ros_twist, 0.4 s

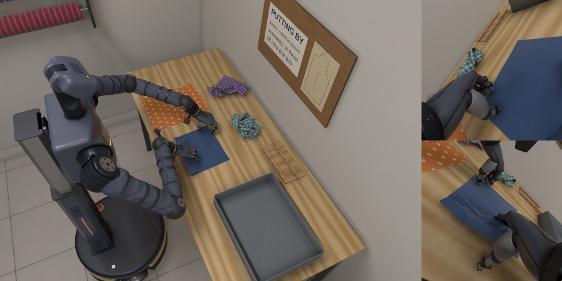R 431 -4 17, 0 0 -100, 100 7 0, 96, tips 15 -12 123, 21 105 124, 4 106 126, -13 107 122, -28 105 102. L 607 116 15, 0 0 -100, -88 48 -1, 35, tips 15 -22 125, 21 -71 126, 4 -72 126, -12 -72 122, -28 -74 109. Base. Camera 181 -938 1414, 24 56 -79, 92 -38 1

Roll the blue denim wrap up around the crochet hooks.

right_twist: {linear: {x: 0.000, y: 0.000, z: 0.000}, angular: {x: 0.00, y: 0.00, z: 0.00}}
right_gripper: {position: 0.096}
right_thumb: {thumb_x: 0.000, thumb_y: 0.000, thumb_z: 0.000}
right_index: {index_x: 0.000, index_y: 0.000, index_z: 0.000}
right_middle: {middle_x: 0.000, middle_y: 0.000, middle_z: 0.000}
right_ring: {ring_x: 0.000, ring_y: 0.000, ring_z: 0.000}
right_little: {little_x: 0.000, little_y: 0.000, little_z: 0.000}
left_twist: {linear: {x: 0.000, y: 0.000, z: 0.000}, angular: {x: 0.00, y: 0.00, z: 0.00}}
left_gripper: {position: 0.036}
left_thumb: {thumb_x: 0.001, thumb_y: 0.001, thumb_z: -0.004}
left_index: {index_x: 0.003, index_y: 0.000, index_z: 0.002}
left_middle: {middle_x: -0.003, middle_y: -0.001, middle_z: 0.000}
left_ring: {ring_x: 0.000, ring_y: 0.000, ring_z: 0.000}
left_little: {little_x: 0.000, little_y: 0.000, little_z: 0.000}
cmd_vel: {linear: {x: 0.000, y: 0.000}, angular: {z: 0.000}}
